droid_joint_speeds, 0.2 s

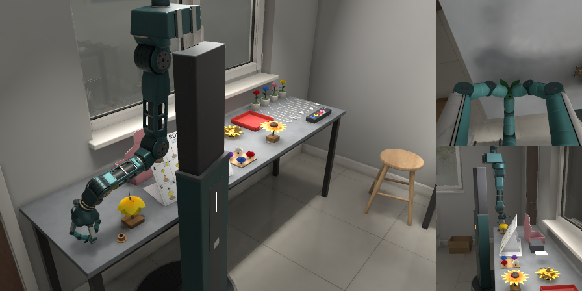R joints -77 -2 85 -31 -54 -128, 203 316 36, 0 1 -100, -81 -59 0, 8, tips 0 -13 135, 12 7 135, -10 6 136. Torso joints 790. Base. Camera -724 1050 996, 41 -79 -46, -89 -46 0

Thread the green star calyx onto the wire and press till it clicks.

[-0.14, -0.37, 1.07, -0.07, -0.89, 0.17, 1.00, 0.000, 0.000, 0.000, 0.000, 0.000, 0.000, 0.000, 0.000, 0.000, 0.000, 0.000, 0.000, 0.00]
